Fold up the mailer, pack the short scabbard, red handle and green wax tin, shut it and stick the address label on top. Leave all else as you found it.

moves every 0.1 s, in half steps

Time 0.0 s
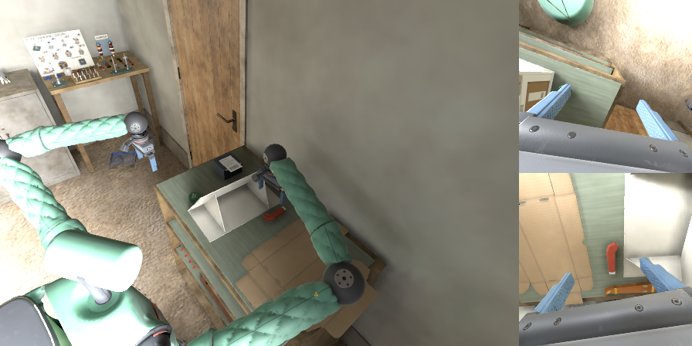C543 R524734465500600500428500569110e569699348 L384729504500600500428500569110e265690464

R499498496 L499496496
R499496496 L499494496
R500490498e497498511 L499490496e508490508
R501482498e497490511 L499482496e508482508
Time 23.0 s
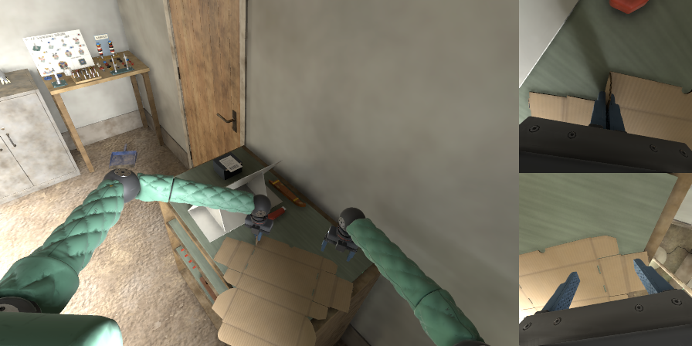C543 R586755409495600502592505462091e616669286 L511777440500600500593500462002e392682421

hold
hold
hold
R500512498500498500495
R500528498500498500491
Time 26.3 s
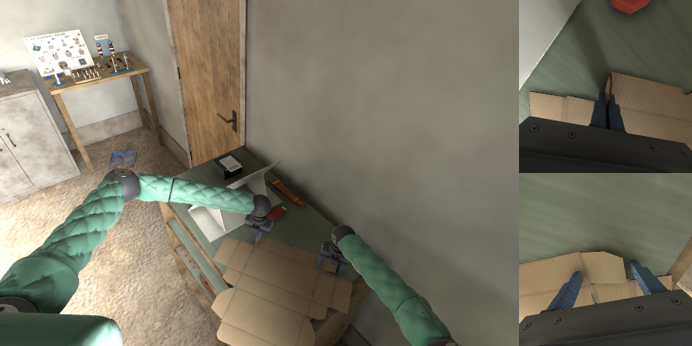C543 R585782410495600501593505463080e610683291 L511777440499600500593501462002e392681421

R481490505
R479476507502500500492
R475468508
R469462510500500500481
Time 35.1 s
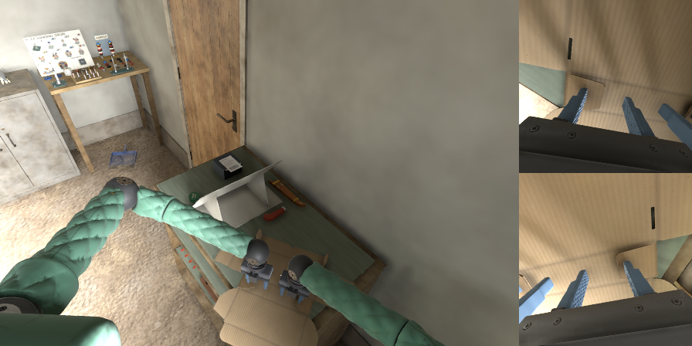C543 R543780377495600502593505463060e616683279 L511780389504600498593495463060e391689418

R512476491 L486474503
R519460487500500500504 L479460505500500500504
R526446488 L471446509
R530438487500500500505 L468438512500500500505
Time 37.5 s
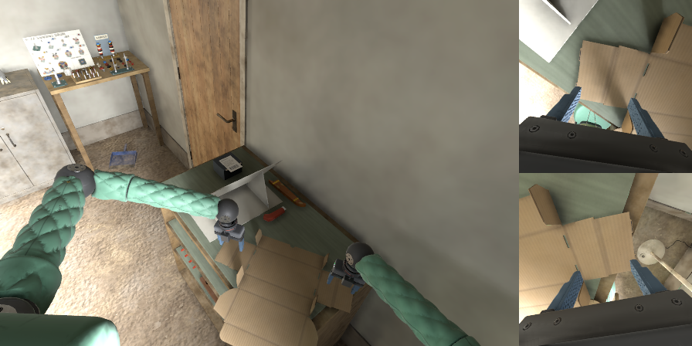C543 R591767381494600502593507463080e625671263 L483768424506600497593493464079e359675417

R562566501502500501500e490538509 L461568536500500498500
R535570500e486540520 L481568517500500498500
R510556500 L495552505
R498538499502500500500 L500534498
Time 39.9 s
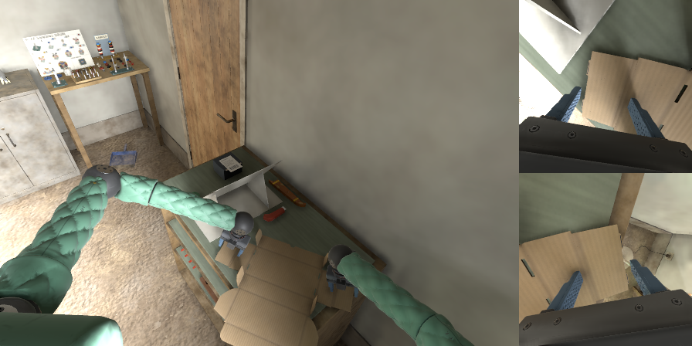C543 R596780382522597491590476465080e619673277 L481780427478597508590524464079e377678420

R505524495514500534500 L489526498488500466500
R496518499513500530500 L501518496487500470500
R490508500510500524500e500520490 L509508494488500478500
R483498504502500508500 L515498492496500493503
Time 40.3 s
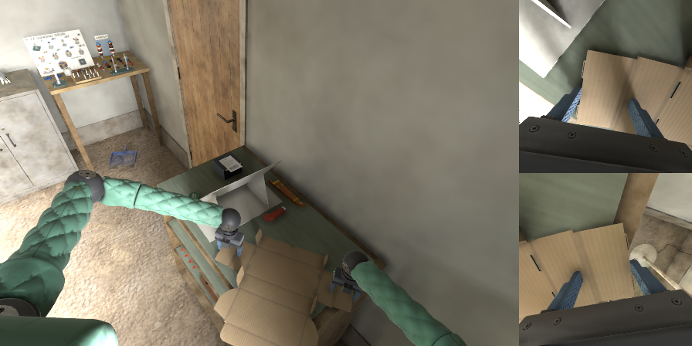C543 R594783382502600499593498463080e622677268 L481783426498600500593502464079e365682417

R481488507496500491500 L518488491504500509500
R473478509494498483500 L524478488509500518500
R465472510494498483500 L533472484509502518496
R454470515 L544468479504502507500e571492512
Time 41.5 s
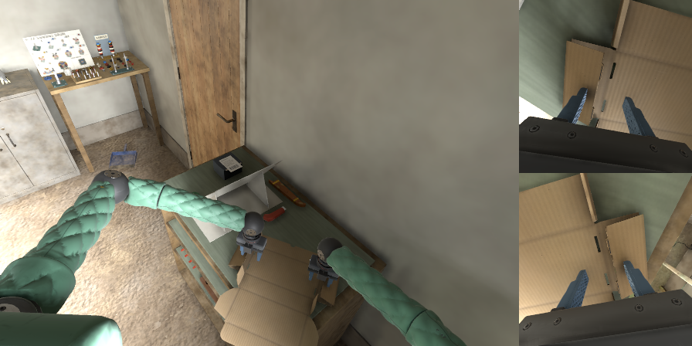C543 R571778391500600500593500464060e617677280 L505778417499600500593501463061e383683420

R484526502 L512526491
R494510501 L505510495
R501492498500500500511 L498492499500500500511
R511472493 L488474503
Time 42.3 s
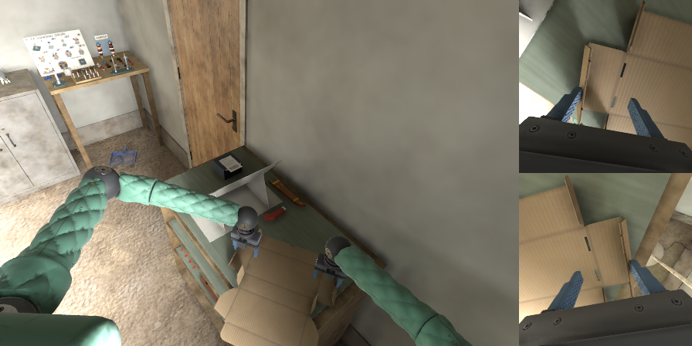C543 R578771388499600500593501464079e619674276 L498771420501600500593499463078e377679420

R540526480504500509500 L459526516496500493500
R524546488502500510500e495530497 L475544508496500491500
R508540498501500506500 L492540502498500492500
R498522500502500501500 L500524500
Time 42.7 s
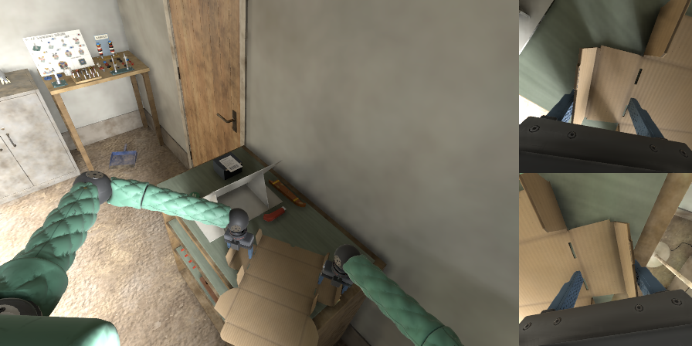C543 R583779387494600502593506464079e620678272 L493780422506600497593493464078e370683418

hold
hold
R499496496 L497496497
hold
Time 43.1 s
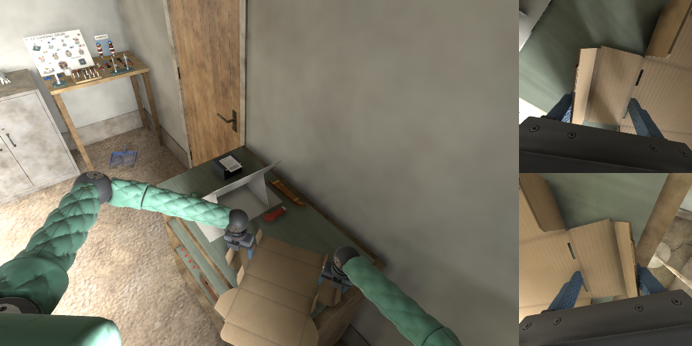C543 R583780387494600503593507464079e620679271 L493780422506600498593493464078e370684418

hold
R499508502500500502500 L504508499
R495518505 L508516500500500498500
R491516506 L512514497
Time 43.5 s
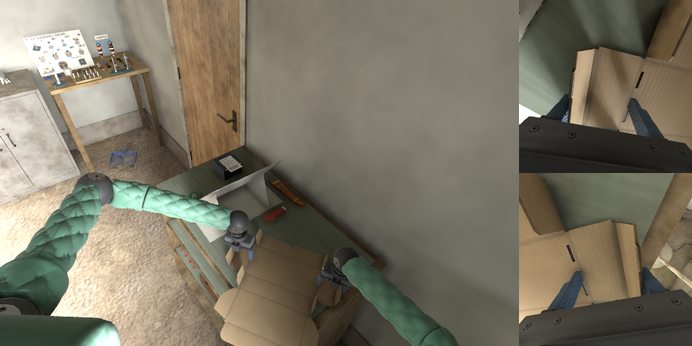C543 R582782387493600503593507464079e620680272 L494782422507600497593493464078e371685418

R487506507 L513508495
R487496505499500496500 L513500493500500502500
R486490503498498492500 L512496491501500504500
R490482502495498489500 L511488493502500510500
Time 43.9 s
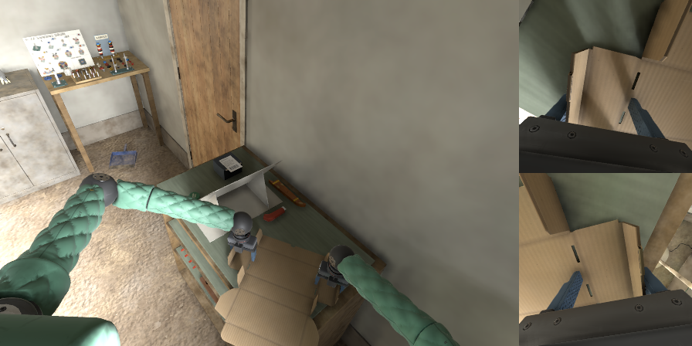C543 R581782389498600501593502464081e619680275 L496783421504600498593496464080e374685418

R486474501495500489500 L511476493505500513500
R483466504496500491500 L513468493505500511500e547484509
R477462506499500494500 L516466490504500507500
R471458507502500501500 L521462487
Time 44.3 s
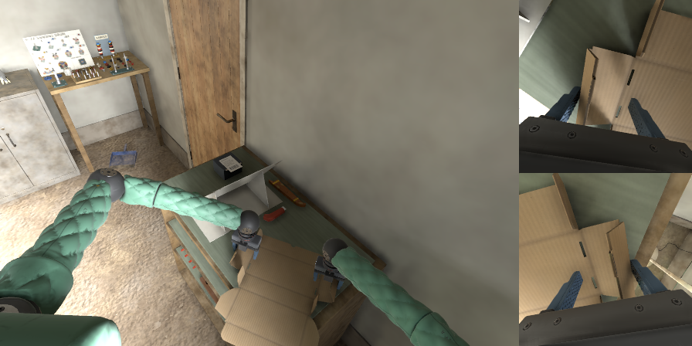C543 R579776389505600498593494463081e618676278 L498778421495600502593505464081e380681420

R473462507504500509500 L521462487499502494500
R501476496502498510500e501498498 L508470492496502491500
R529482485502498508489e507496486 L490478500496500491503
R536452487499500504500e509482485 L473466509499500494503
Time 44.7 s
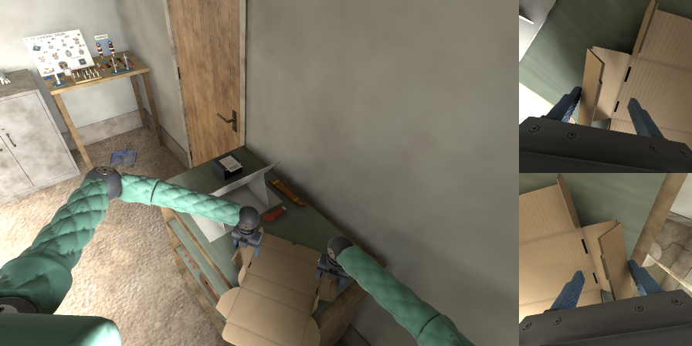C543 R581770388500600499593499464069e620673276 L498771421499600500593501463083e378679420

R523420501495502503484e503472503 L469446510499500496507
R508436533483500508500e477484559 L500432498496500499500
R505478563470500511487 L536438487494500501506
R505506581464500513500 L573468478491500504500
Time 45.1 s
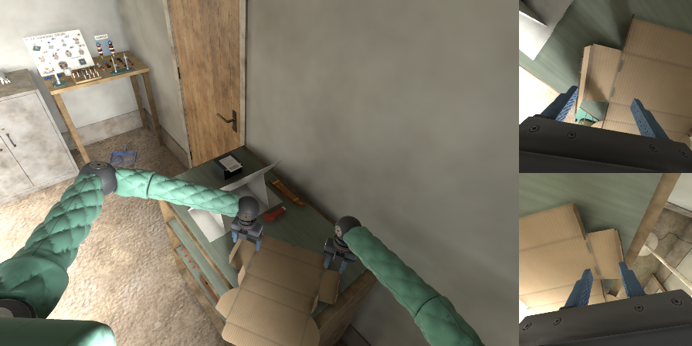C543 R583760397494599484593500464045e617669284 L501759420499600497593500463089e377674421

R506520583465500515492 L590500474489498505500
R506520577466500514500 L589520468489500505500e609526498
R504514567468500512500 L580528466489500505500e603528493
R501508553473500509500 L572538466489500505500
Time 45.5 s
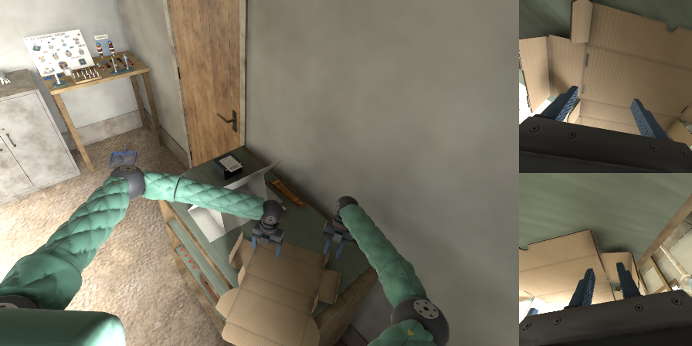C543 R585765413484591462593501463037e598676311 L519763415496599489593500464089e397678421

R497504538481500505500 L564552466487500505500
R497500521488498503500 L551552471489500505500
L535538481492500502500
L520520491
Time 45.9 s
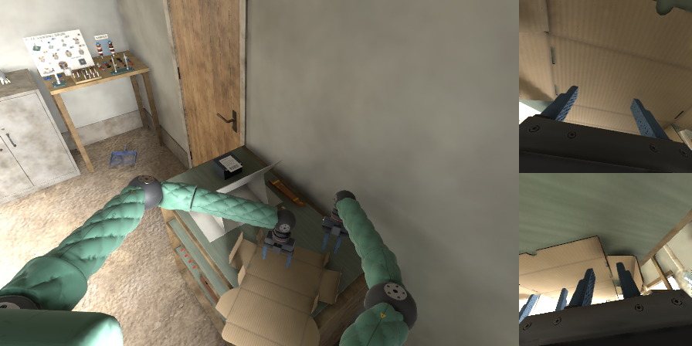C543 R584766419482586453593500464037e586679322 L530774410492598480593500464089e411686418

R501498496 L509506496
hold
hold
R498510492500500500497 L500508498
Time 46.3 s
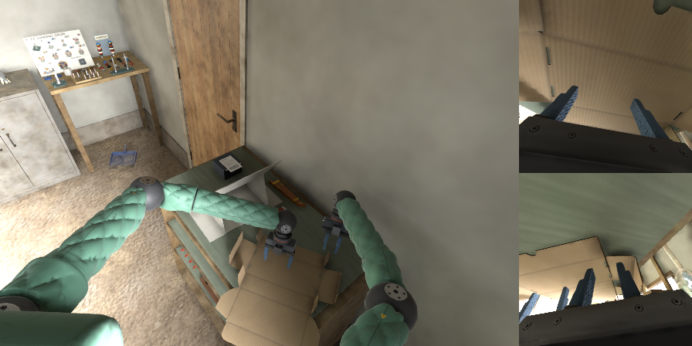C543 R585766419482587453593500464037e586679322 L531775410493598480593500464089e412687418

R499524486500500500493 L504522499
R495536481 L506530499
R490538478500500500496e471528517 L504532499e528520489
R489532480 L501526498
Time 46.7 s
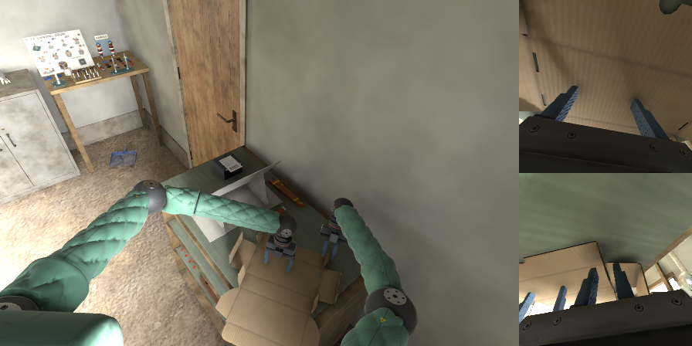C543 R583774416482586453593500464026e587682320 L532782410492598480593500464089e414690416

R490522486 L501518498
R491512490 L500510498
hold
hold
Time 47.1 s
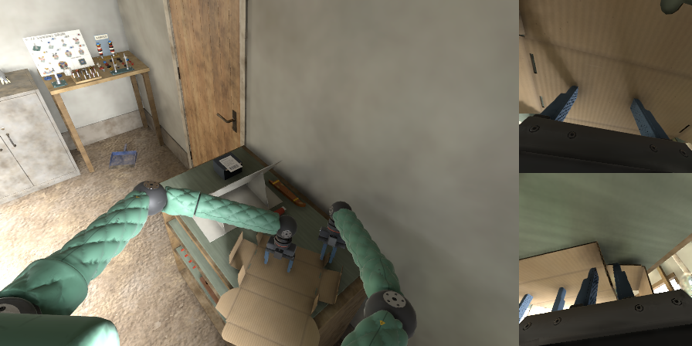C543 R582776414482587453593500464026e587684320 L532782410492598481593500464089e415691416

R500500498500500500474 L500510498
R500498498
hold
hold
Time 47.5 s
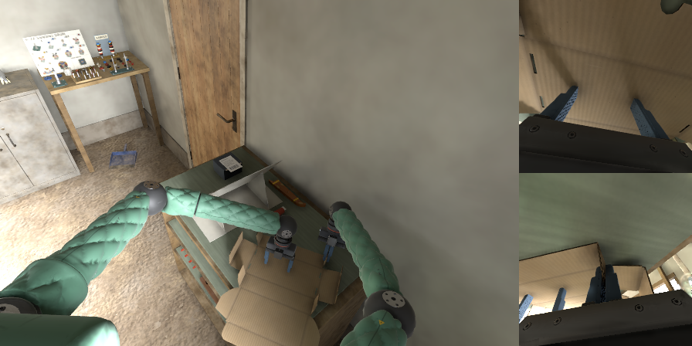C543 R582777414482587453593500464003e587684320 L532782410492598480593500464089e415691416

hold
hold
R501496496507500496500
R500494492518500491500
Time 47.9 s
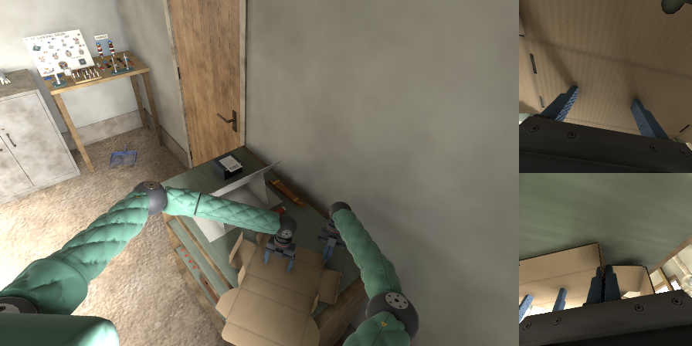C543 R582776414483589457593500464002e588684319 L532782410492598480593500464089e415691416

R501492487528500487500
R501492485534500486500
R499492486534500486500e545486448
R499492486534500486500e540482453
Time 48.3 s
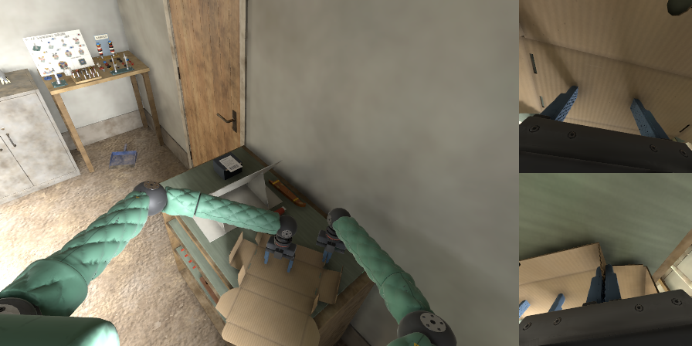C543 R581775413492598480593500464002e601679305 L532782410492598480593500464089e415691416

R496492484534500486500e536488454 L498510499500498500500
R496492483535500485500
R495496481534500486500
R494498477534500486500
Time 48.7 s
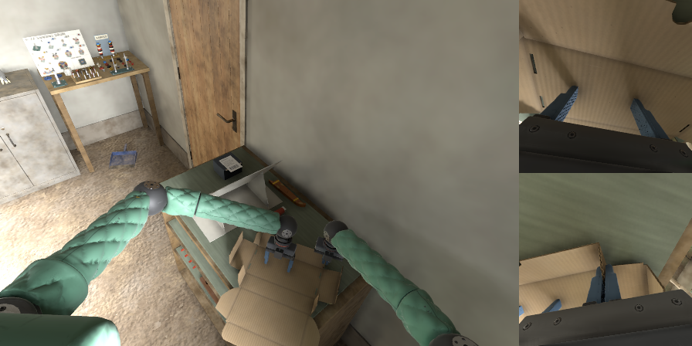C543 R580774410503600508593500464002e611675292 L532782410492598480593500463089e415691416

R493502473532500486500
R490508469534500486500
R490516467534500486500
R490522469528500487500
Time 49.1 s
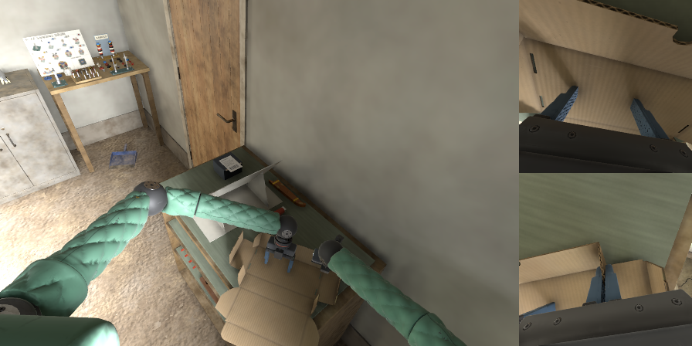C543 R579774407512594533593500464002e618676279 L532782410492598480593500463089e415691416

R490532469526500488500 L498510500494498501500
R489540470526500488500 L498510499485498506500
R491548471522500490500 L500510498476498510500
R492552477517500492500 L500510498472498511500
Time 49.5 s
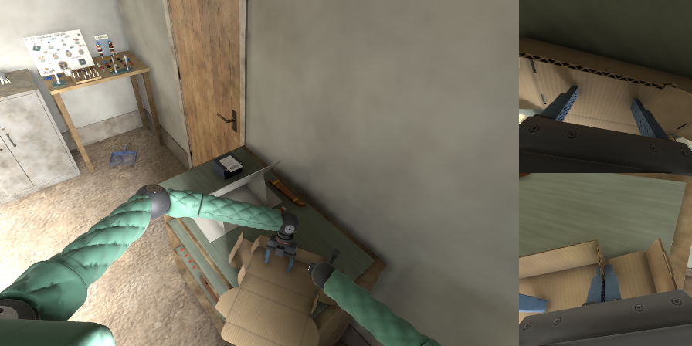C543 R577776403521582554593500464002e620684269 L532782410488595471593500463089e418693415

R496548483509500496500 L500510498470498511500
L498510499468498512500
R500528498494500501500 L498510499470498511500
L498510499474498511500e546522478
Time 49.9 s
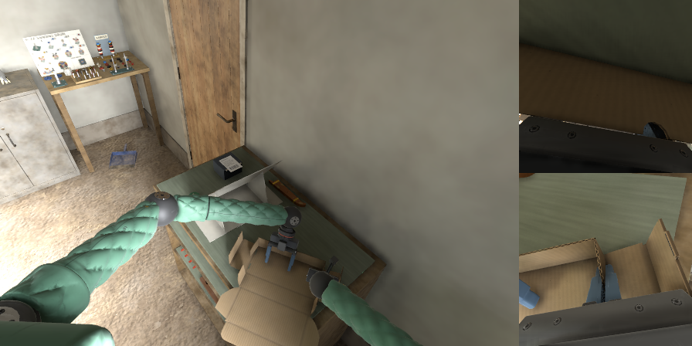C543 R577780400522578559594500465002e620688265 L532782410479582447593500463089e425698411

L499510496481498507500
L499510496
L497510497500498500500
hold
hold
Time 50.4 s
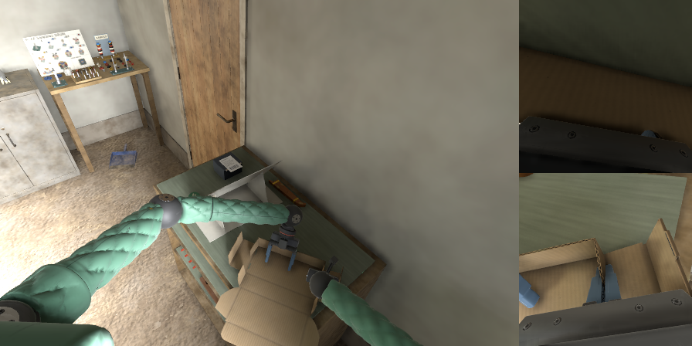C543 R577780400522578559594500465002e619688266 L532781410477578442593500463089e429699410

R502508500494502501510
R501496498490504502522
R498484492490504502500
R493468487494502501523e504474509
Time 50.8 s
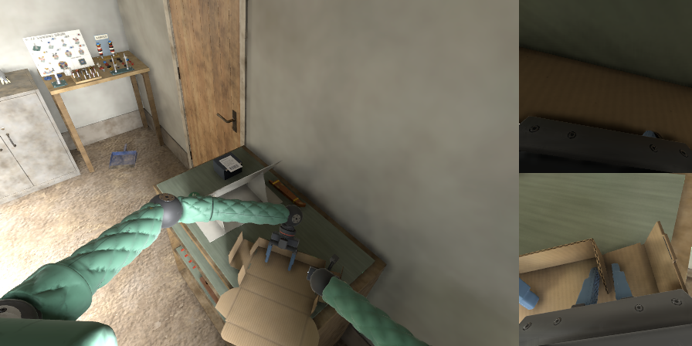C543 R577779400522580555593500463024e620686266 L532781410477578441593500464089e428699410

R489456480496500501500
R488452474496500501500
R478450454496500501500
R471450433496500501500
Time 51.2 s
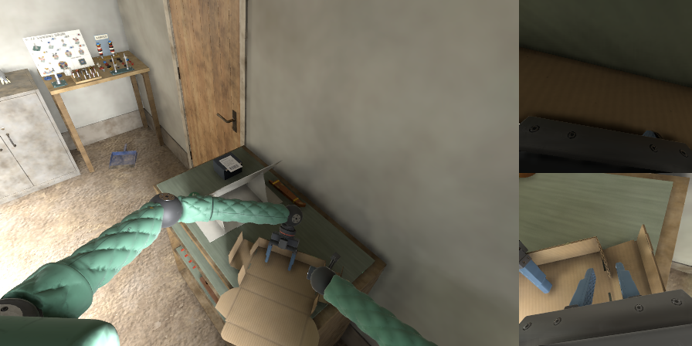C543 R574770394521582553593500463035e623680262 L532781410477578442593500464089e428699410

R467468415495500503500
R463488406493500504500
R460498405490500502500
R461498407492500502500
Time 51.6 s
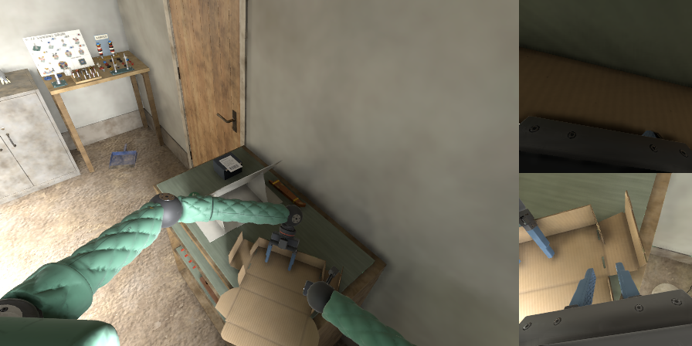C543 R567766374520585549593500463035e626678251 L532781410477578442593500464089e428699410

R470498429495500503500
R480498451
R490498478496500501500
hold
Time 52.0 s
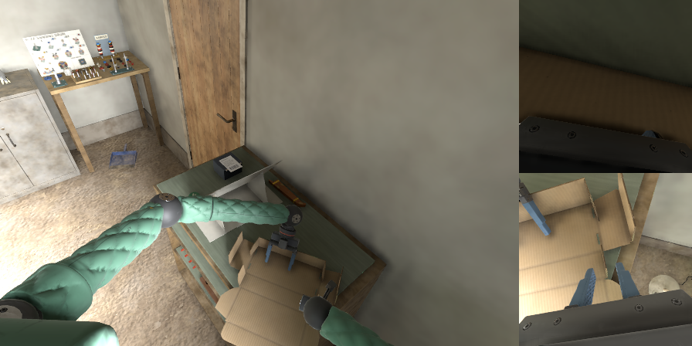C543 R563766363519586547593500463035e627677244 L532781410477578442593500464089e428699410

R496498501
hold
hold
hold
R496498501
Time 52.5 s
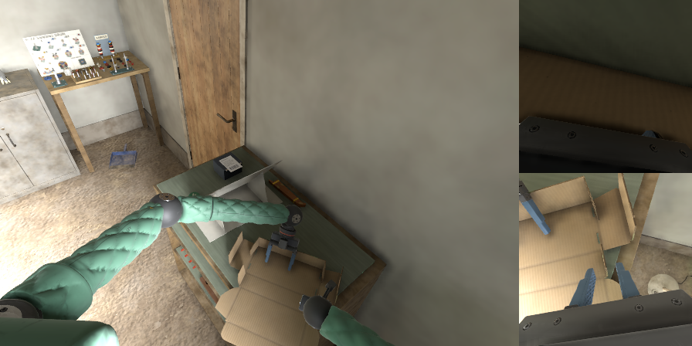C543 R563766363518587546593500463035e627677244 L532781410477578442593500464089e428699410

hold
hold
R496498499
hold
hold
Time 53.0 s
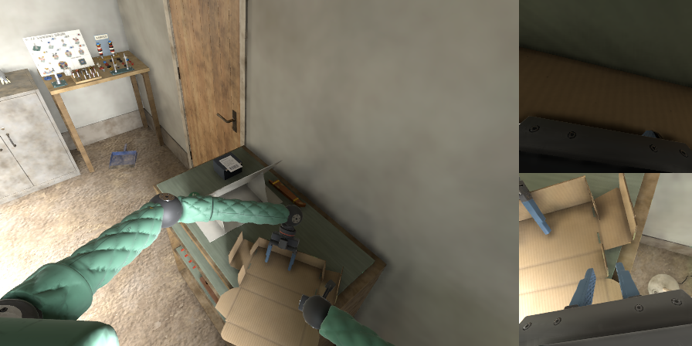C543 R563766363518587546593500463035e627677244 L532781410477578442593500464089e428699410

R501510506
R503522514500500500495
R503534520e493514529
R503538522500500500491
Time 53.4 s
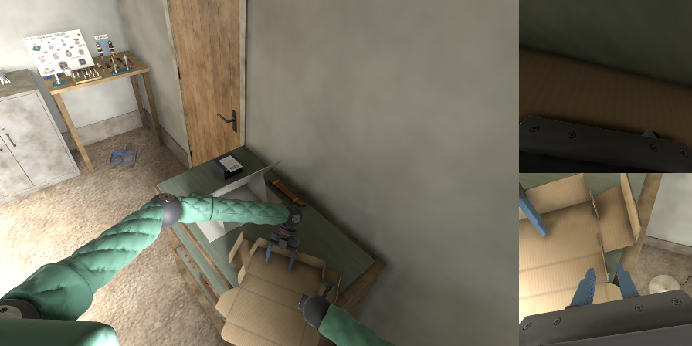C543 R564770366518587546593500463030e627679247 L532781410477578442593500464089e428699410

R503534520
R500526516
R500514508
hold
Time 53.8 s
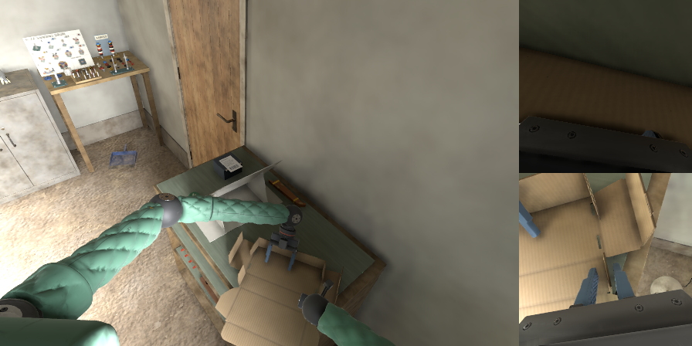C543 R564777369518587546593500463026e625682250 L532781410477578442593500464089e428699410

R498498499
R498498499501500498474
hold
R496498501500500500500
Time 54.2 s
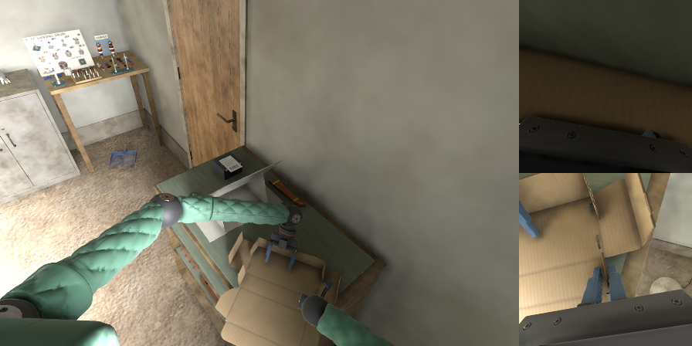C543 R564777369519586547593500463004e625682250 L532781410477578442593500464089e428699410

hold
R500496500498500500500
R500494502487500505500
R501492506475500508500
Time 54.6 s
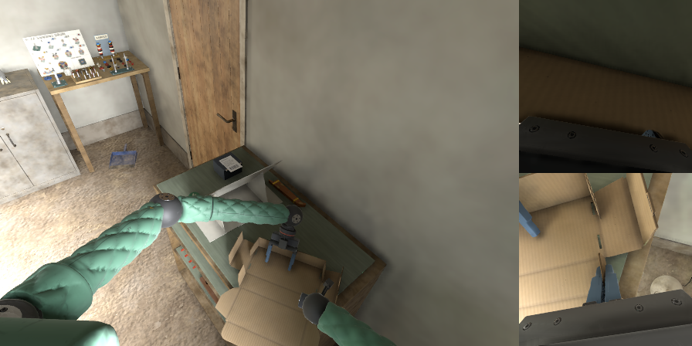C543 R564776370517589543593501463002e625681252 L532781410477578442593500464088e428699410

R502490508468500512500
R502490510466500512500
R502490510466500512500
R503492512466500512500
